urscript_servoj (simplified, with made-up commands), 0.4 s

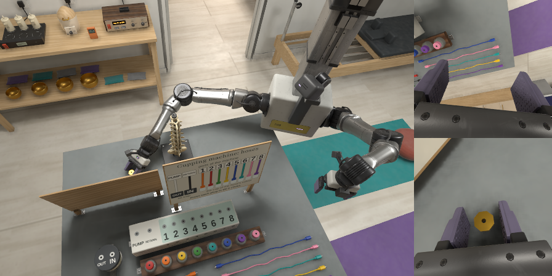R joints 35 89 -51 76 -123 20 42, 503 -780 23, 76 -39 -52, -46 -89 0, 45. L joints 128 12 -100 56 -57 110 -133, 560 80 393, 0 0 -100, 0 100 0, 94. Torso joints 335. Base. Camera 1002 -340 1258, -54 -7 -84, -20 98 5
right: servoj([0.6141, 1.5536, -0.8921, 1.3300, -2.1512, 0.3495, 0.7344])
right: rq_move(132)
left: servoj([2.2423, 0.2073, -1.7370, 0.9802, -1.0015, 1.9130, -2.3227])
left: rq_move(0)
set_torso([0.335])
set_base([0.000, 0.000, 0.0000])

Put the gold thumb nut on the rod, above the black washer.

right: servoj([0.6121, 1.5542, -0.8926, 1.3328, -2.1764, 0.3481, 0.7536])
right: rq_move(213)
